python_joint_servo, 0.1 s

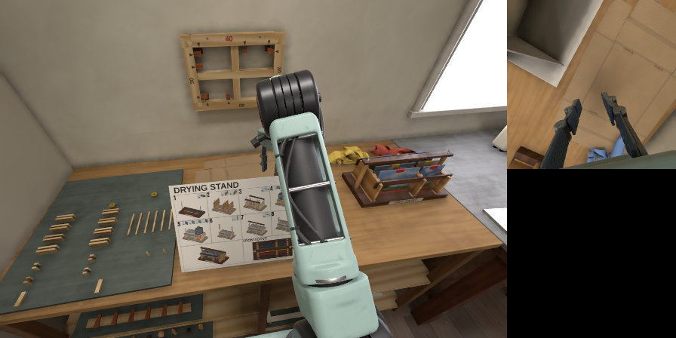R joints -6 49 -17 73 15 59 32, 638 -43 161, 1 0 -100, 70 71 1, 46. Torso joints 454. Base. Camera 2 122 747, 74 -11 -67, -15 -99 0
arm.servo_j([-0.102, 0.860, -0.295, 1.275, 0.260, 1.037, 0.551])
arm.gripper.move(0.046)
torso.move(0.454)
base.move(0.000, 0.000, 0.000)

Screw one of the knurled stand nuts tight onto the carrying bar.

base.move(0.000, 0.035, 0.000)
